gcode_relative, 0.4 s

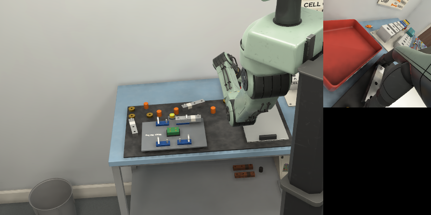R 501 -506 29, 0 0 -100, -49 -87 0, 115, tips 19 -13 148, 31 125 149, 8 126 150, -13 48 79. Base. Camera -502 911 1222, 61 -54 -58, -70 -71 -8

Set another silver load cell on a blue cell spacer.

G91 G1 X0.0 Y0.0 Z0.0 A0.0 B0.0 C0.0 S105.7
M100 (thumb) -0.2 7.2 0.8
M100 (index) 0.5 -3.7 0.7
M100 (middle) 0.0 -5.2 0.0
